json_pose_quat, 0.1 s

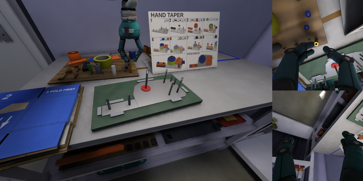R 344 -250 275, 32 -12 -94, 35 94 0, 126, tips 0 -75 146, 12 74 147, -12 74 147. L 560 269 89, 0 -1 -100, 26 -97 1, 22, tips 0 23 145, 12 -17 146, -12 -16 146. Base. Head 28 40. Camera 183 40 253, 68 36 -64, 47 -88 0
{"right": {"position": [0.344, -0.250, 0.275], "rotation": [0.169, 0.175, 0.969, -0.033], "gripper": 0.126, "thumb": [0.000, -0.075, 0.146], "index": [0.012, 0.074, 0.147], "middle": [-0.012, 0.074, 0.147]}, "left": {"position": [0.560, 0.269, 0.089], "rotation": [0.005, 0.991, 0.132, 0.000], "gripper": 0.022, "thumb": [0.000, 0.023, 0.145], "index": [0.012, -0.017, 0.146], "middle": [-0.012, -0.016, 0.146]}, "base": [0.000, 0.000, 0.000], "head": [0.487, 0.697]}

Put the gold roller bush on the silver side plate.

{"left": {"gripper": 0.011, "thumb": [0.000, 0.014, 0.143], "index": [0.012, -0.010, 0.144], "middle": [-0.012, -0.011, 0.144]}, "head": [0.487, 0.696]}
